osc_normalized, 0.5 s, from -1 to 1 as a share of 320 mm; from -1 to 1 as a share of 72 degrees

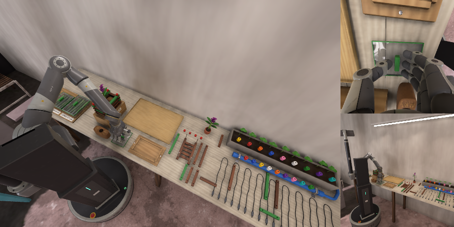R 5 -369 33, 0 0 -100, -41 91 0, 25, tips 0 -25 176, 30 23 178, 0 23 178, -30 23 178. Base. Camera -623 -224 1139, 40 -43 -81, -67 -74 6

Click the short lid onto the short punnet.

[0.000, 0.000, 0.000, 0.000, 0.000, 0.000, 0.84, 0.000, 0.020, 0.000, 0.000, -0.022, -0.002, 0.000, -0.021, 0.001, 0.000, -0.020, -0.002, 0.000, 0.000, 0.000]
